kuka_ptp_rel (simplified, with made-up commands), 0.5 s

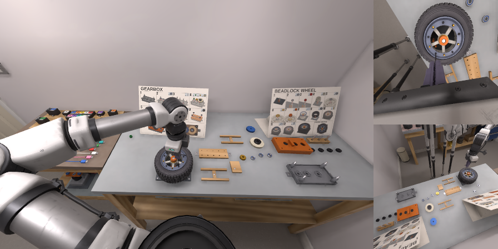R joints -76 108 82 133 71 83 -134, 576 37 169, 0 0 -100, 97 -22 0, 2. Torso joints 688. Base. Head 0 42. Camera 254 0 627, 74 0 -67, 0 -100 0

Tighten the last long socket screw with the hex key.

PTP_REL {A1 0.59, A2 -3.35, A3 -1.02, A4 0.04, A5 1.69, A6 3.07, A7 23.09}
GRIP(0.0)
